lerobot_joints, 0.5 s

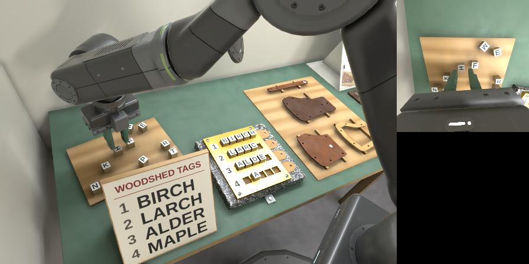R joints -21 58 61 0 61 31, 670 165 61, -1 -1 -100, -17 -99 1, 26. Torso joints 481. Base. Camera 300 381 554, 37 -57 -74, -76 -64 10
{"j1.pos": -21.1, "j2.pos": 58.5, "j3.pos": 61.3, "j4.pos": -0.3, "j5.pos": 60.6, "j6.pos": 31.1, "grip.pos": 23, "t1.pos": 480.5, "forward.pos": 0.0, "left.pos": 0.0, "turn_left.pos": 0.0}

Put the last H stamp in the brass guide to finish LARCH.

{"j1.pos": -21.2, "j2.pos": 59.5, "j3.pos": 60.6, "j4.pos": 0.0, "j5.pos": 59.9, "j6.pos": 33.1, "grip.pos": 23, "t1.pos": 480.5, "forward.pos": 0.0, "left.pos": 0.0, "turn_left.pos": 0.0}
